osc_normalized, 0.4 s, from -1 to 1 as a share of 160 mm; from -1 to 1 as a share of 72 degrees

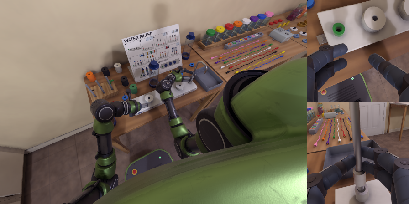R 460 -505 125, -22 -97 -12, -98 22 0, 5, tips 0 -10 145, 12 12 146, -12 11 146. L 396 -95 130, 36 -37 -85, -43 -88 20, 30, tips 0 24 145, 12 -23 147, -12 -23 147. Base. Camera 92 -31 695, 45 -23 -87, -45 -89 0

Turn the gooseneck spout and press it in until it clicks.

[0.000, -0.001, -0.056, -0.001, 0.001, 0.001, 1.00, 0.000, 0.000, 0.000, 0.000, 0.000, 0.000, 0.000, 0.000, 0.000, 0.000, 0.000, 0.000, 0.000, 0.000, 0.000, 0.53, 0.000, 0.000, 0.000, 0.000, 0.000, 0.000, 0.000, 0.000, 0.000, 0.000, 0.000, 0.000]
